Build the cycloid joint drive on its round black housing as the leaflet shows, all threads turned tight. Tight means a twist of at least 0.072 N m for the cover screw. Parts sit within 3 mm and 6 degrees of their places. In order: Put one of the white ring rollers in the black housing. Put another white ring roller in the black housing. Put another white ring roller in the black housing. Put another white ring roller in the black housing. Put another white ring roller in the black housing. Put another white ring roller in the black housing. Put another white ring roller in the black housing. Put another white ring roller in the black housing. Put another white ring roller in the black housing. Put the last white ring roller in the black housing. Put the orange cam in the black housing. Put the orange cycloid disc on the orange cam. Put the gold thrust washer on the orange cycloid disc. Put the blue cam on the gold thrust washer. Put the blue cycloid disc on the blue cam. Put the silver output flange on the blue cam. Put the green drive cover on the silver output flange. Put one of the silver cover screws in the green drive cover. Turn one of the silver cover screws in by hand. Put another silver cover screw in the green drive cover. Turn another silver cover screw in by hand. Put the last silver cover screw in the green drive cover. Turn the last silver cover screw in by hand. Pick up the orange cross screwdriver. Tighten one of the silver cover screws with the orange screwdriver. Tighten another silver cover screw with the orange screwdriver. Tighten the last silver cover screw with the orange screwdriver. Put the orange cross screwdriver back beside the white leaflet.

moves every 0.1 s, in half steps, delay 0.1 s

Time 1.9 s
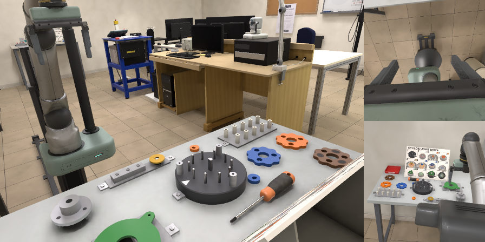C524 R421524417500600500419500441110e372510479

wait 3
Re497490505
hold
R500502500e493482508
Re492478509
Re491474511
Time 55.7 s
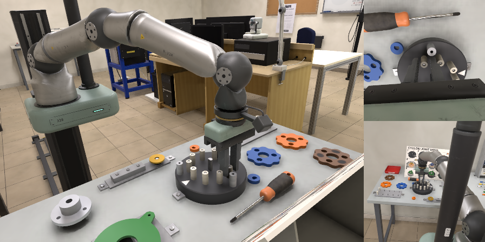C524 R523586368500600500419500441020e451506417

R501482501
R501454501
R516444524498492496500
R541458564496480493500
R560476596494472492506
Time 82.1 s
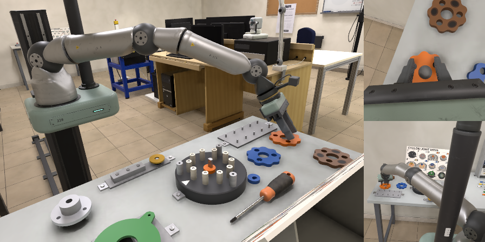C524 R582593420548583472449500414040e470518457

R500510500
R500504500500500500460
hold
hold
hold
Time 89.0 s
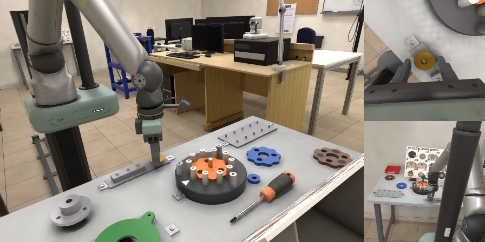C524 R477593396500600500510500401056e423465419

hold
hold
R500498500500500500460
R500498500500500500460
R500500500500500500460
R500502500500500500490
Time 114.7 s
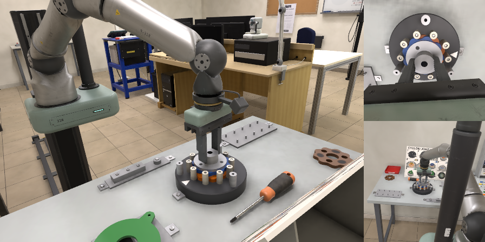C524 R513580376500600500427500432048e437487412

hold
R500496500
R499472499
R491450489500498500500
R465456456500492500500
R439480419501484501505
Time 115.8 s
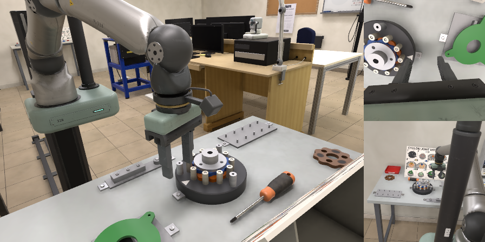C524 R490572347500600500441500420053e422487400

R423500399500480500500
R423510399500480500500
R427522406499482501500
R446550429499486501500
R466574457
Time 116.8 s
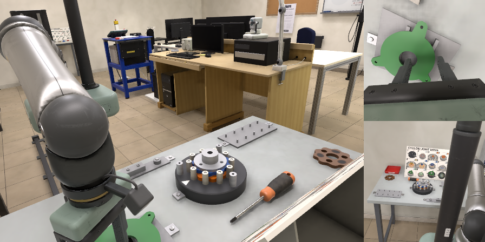C524 R467588316500600500458500409053e415508387

hold
hold
R499508499
R499516499e497514492
R499518499
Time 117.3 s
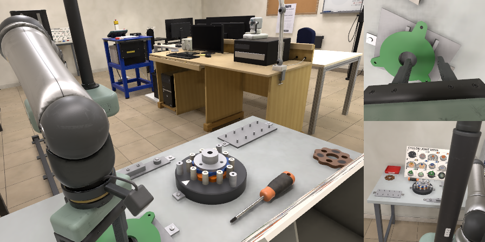C524 R467589316500600500458500409053e415509387

R499516499
hold
hold
R500500500500500500460
R500500500500500500460
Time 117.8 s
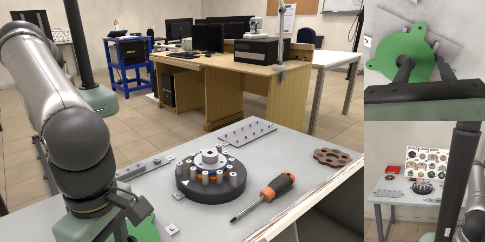C524 R467592316500600500458500409053e414510386

R500500500500500500460
R500500500500500500490
R500496500500500500490
R500476500500500500490
R501448501
R507424510
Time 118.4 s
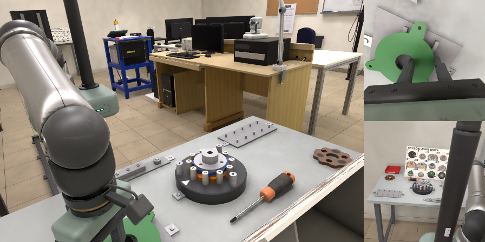C524 R467588316500600500458500409041e414507387

R516414518
R533426540
R548452560
R560476571501498501500
R563492574
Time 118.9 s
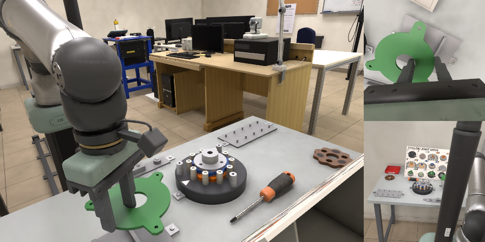C524 R474572324500600500458500409041e416495392

R563498576
R563498576
R564498578
R564500578501498499500e526486525
R563498576e527490523
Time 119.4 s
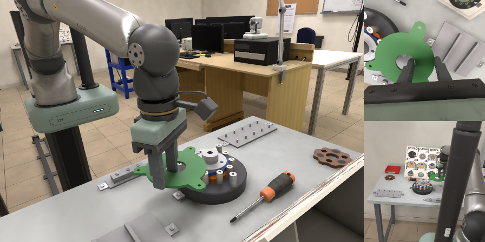C524 R491571345500600500458500409041e423488400

R563500574500498500500e532494528
R561504572e535500527
R552508564
R531518537
R512526514
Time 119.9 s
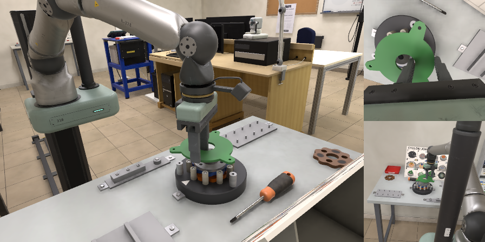C524 R509572366500600500460500408041e433487408

R500518500
R500504500
hold
hold
R500500500
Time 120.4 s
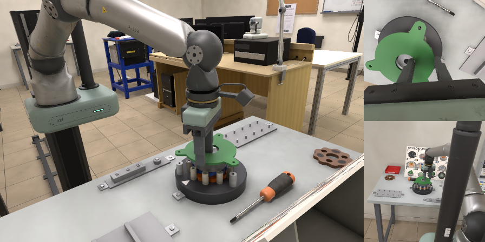C524 R509575367500600500460500409041e433488407

R499502499
R499510499
R499514501
R499510501
hold
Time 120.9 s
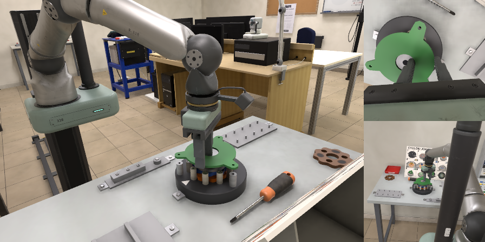C524 R509577367500600500460500409041e433489407

hold
R500502500500500500509
R500500500
hold
R501500501499500501510
R501500501500500500509
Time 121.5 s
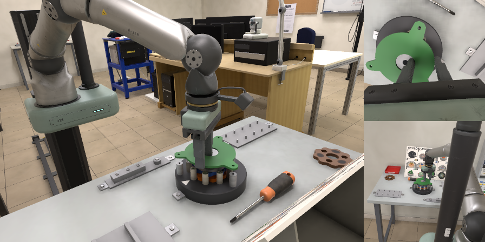C524 R509577367500600500460500409041e433489407

R500498500
R499488499
R500476500
R500474500
R500480500
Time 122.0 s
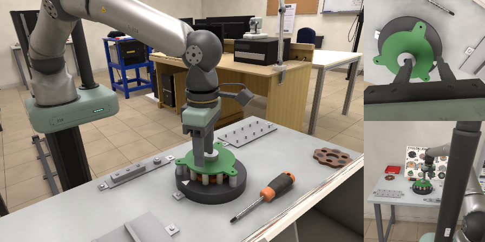C524 R509574367500600500460500409050e433488407

R500490500
hold
hold
hold
R475502512500484500470
R447502527500466500500
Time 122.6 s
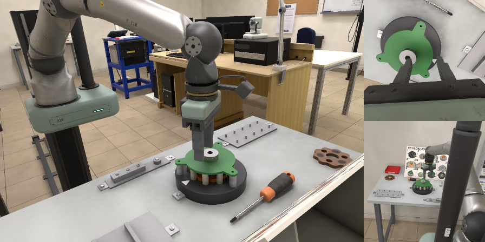C524 R508572367500600500461500408049e431484408

R417498540500448500500
R398500549500432500500
R388500554500426500500e407428502
R388504554500426500500
R398522549501426501500
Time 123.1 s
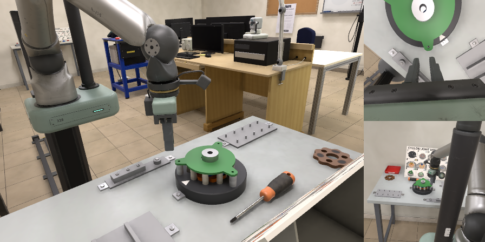C524 R483572379501600499517499402020e408465409

R413542542501432501500
R443568528501460501500
R469582515
R487570507501498501500
R496546502
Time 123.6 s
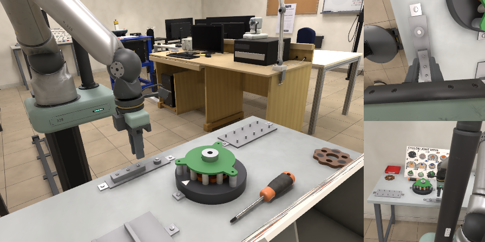C524 R466586387500600500554500416020e403465406

R499522501
hold
R500502500
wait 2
R499502499
R497502497
hold
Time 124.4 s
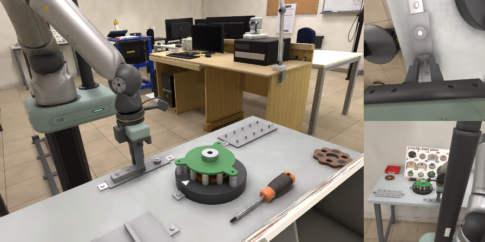C524 R466592387500600500554500416020e405468404

R497502497500500500480
hold
hold
hold
R501498499
R501478499
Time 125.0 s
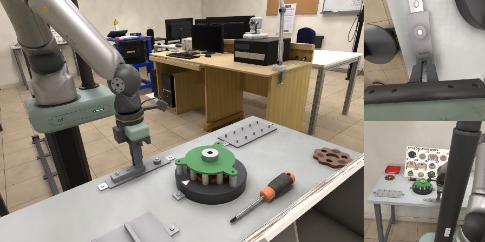C524 R465592387500600500554500416008e405468404

R501452499
R513428493500498500500
R527420487500488500500e480482512
R534440485500462500500e487500496
R534468485500436500500e495518479
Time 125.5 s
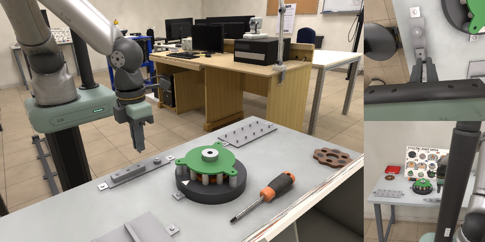C524 R469576385500600500561500420008e401463408

R539486482500426500500
R542492479500424500500
R546496478500424500500
R550498476500424500500
R550500476499424499500
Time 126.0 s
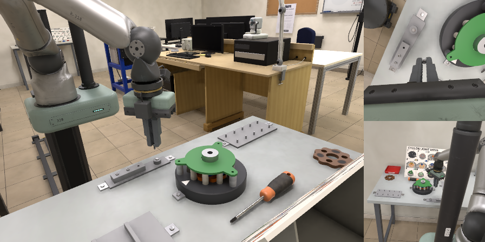C524 R481573380500600501598500479008e402471400

R550502476499424499500
R549504478500424500500
R545508479500430500500
R529516487499458499500
R513524495499486499500
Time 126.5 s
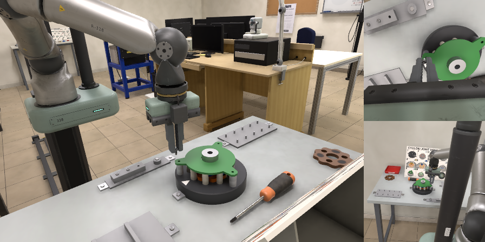C524 R494574374500600500589500545008e410484395

R503518500
R500506500e497510494
Re496506496
hold
hold
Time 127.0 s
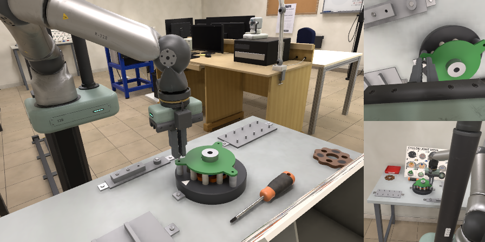C524 R494577373500600500588500547008e411488393

hold
R499504499
R497506500
R499510501
R500510500
R501512499
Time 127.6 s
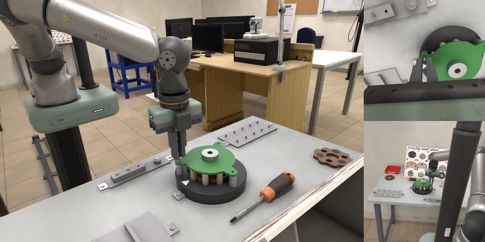C524 R494578374500600500588500547008e412488393

R501512499
R500510500
hold
hold
R500504500500546500500
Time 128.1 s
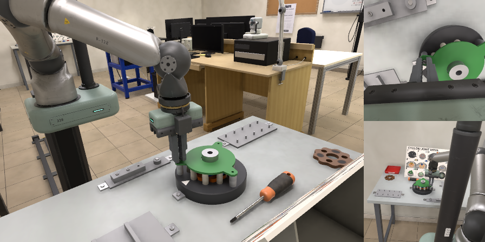C524 R494580373500600500588500547008e412489393

R500504500500592500500
R500504500501608501500
R500504500501610501500
R500504500499610501500e516482518
R500504500499610501500
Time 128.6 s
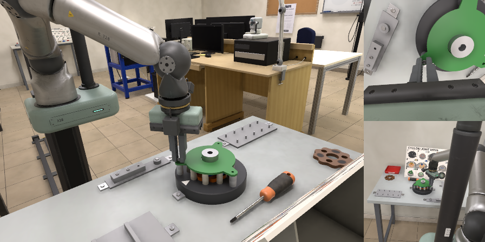C524 R494580373500600500593500464008e415484397

R500504500500610500500
R500504500500610500500
R500504500500610500500
R500504500500612500500
R500504500501610501500
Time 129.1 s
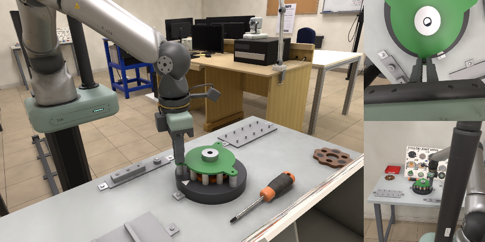C524 R494580373500600500516500401008e420479403

R500504500501610501500e519492521
R500504500500612500500
R500504500500612500500
R500504500500610500500
R500504500500610500500
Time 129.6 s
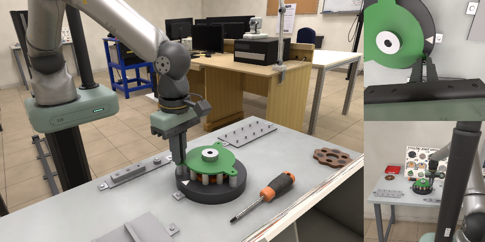C524 R494580373500600500417500445008e426475411

R500504500500610500500
R500504500499610501500
R500504500501610501500e520498522
R500504500500610500500
R500504500500610500500
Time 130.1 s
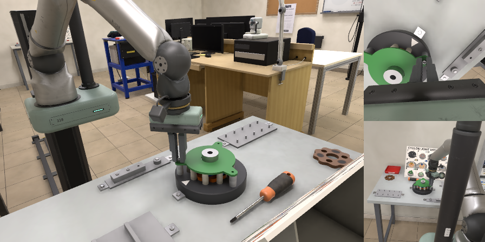C524 R494580373500600501406500534008e431474417

R500504500499612501500
R500504500500612500500
R500504500500610500500
R500504500500610500500e520504522
R500504500500610500500
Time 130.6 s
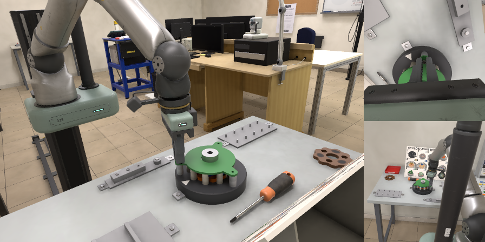C524 R494580373500600500482500598008e437473425

R499504501500610500500
R499504501501602501500
R500502500501564501500
R500502500499524501500
hold
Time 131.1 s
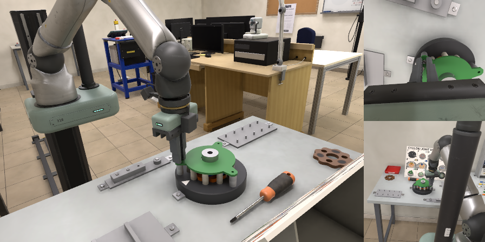C524 R494580373500600500558500581008e442474430

hold
R500502500500500500510
R500502500500500500507e507504507
Re510504510
hold
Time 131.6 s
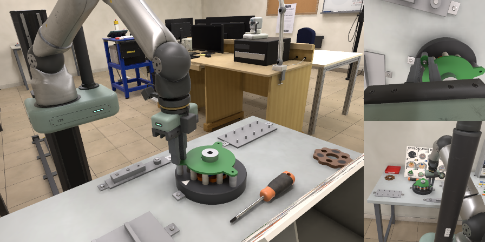C524 R494580373500600500559500581015e443475432

R500500500500492500500
R500500500500456500500e496500496
R500500500500416500500
R499500499500398500500
R500500500500396500500
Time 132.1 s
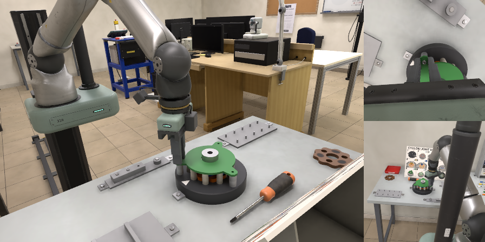C524 R494580373500600500520500598015e443474431

R500500500500396500500
R500500500501394501500
R500498500501394501500
R500500500500394500500
R500500500501396499500
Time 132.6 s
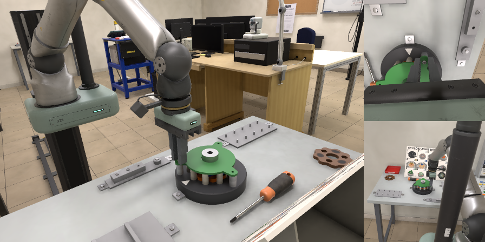C524 R495580373500600500428500569015e437474424

R500500500501396499500
R500500500500396500500
R499500501500396500500
R500500500500394500500
R500500500500394500500
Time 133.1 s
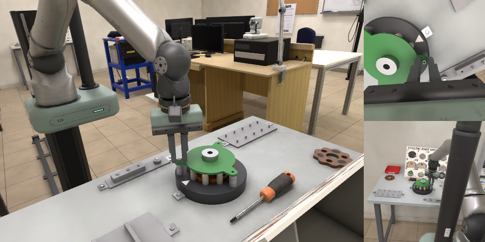C524 R494580373500600500406500467015e430474416

R500500500500396500500e477508469
R500502500500396500500
R500502500500396500500
R501500501500394500500
R500498500500396500500
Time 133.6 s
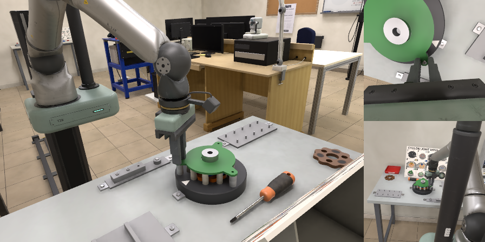C524 R494580374500600500477500403015e425476409

R499500499500396500500
R500502500500394500500
R500500500500394500500
R500500500500396500500
R500500500500404500500e481518474
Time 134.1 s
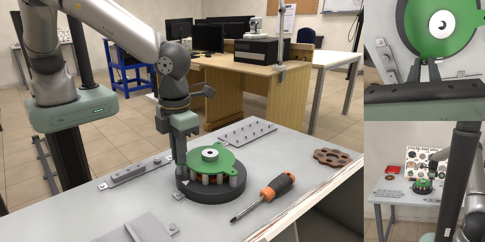C524 R494580373500600500569500428015e420480403

R500500500500440500500
R500500500500478500500
hold
R500500500500502500485
hold
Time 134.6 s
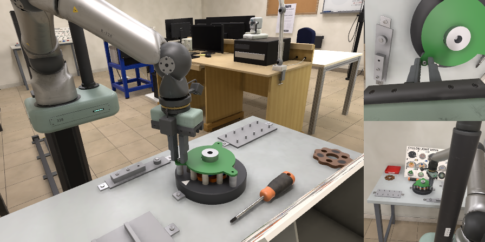C524 R494580374500600500586500449013e418481400

hold
R500500500500500500500
R500500500500506500500
R500500500500544500500
R500500500500584500500
